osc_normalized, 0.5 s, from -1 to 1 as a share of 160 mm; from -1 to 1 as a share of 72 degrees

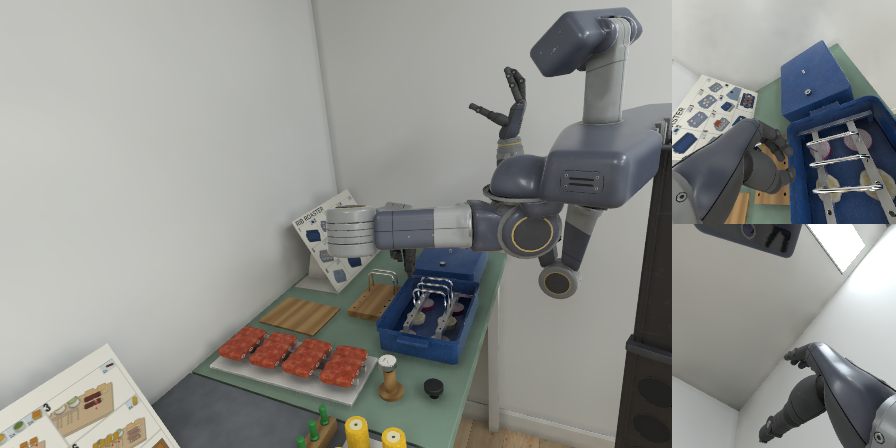R 335 -154 630, 66 13 74, -69 -27 67, 96, tips 15 -12 123, 21 106 124, 4 106 125, -13 107 122, -28 104 102. L 470 63 161, -1 0 -100, -63 78 0, 15, tips 15 -32 125, 24 -61 125, 6 -62 125, -10 -40 66, -21 -39 59. Base. Camera -214 872 694, 73 -60 -33, -66 -74 -13

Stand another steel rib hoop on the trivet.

[-0.001, -0.002, 0.000, 0.000, 0.000, 0.000, -1.00, 0.000, 0.000, 0.000, 0.000, 0.000, 0.000, 0.000, 0.000, 0.000, 0.000, 0.000, 0.000, 0.000, 0.000, 0.000, 0.665, -0.143, -0.008, 0.000, -0.002, -0.027, 0.70, 0.000, 0.000, 0.000, 0.000, 0.000, 0.000, 0.000, 0.000, 0.000, 0.000, 0.000, 0.000, 0.000, 0.000, 0.000, 0.000, 0.000, 0.000]
